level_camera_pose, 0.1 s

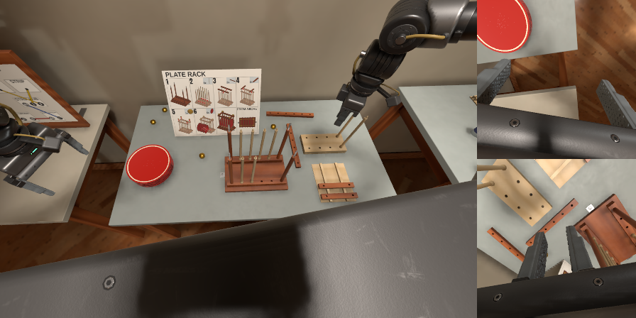R 335 493 423, 0 100 0, -46 0 -89, 26. L -439 441 210, 0 100 0, -33 0 -94, 110. Base. Head -11 61. Camera 1574, 0 88 48, 100 0 0
R584623356500600500454500411026 L390610303500600500467500406110 B500500500 E500500

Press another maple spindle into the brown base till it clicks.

R597625361500600500454500411026
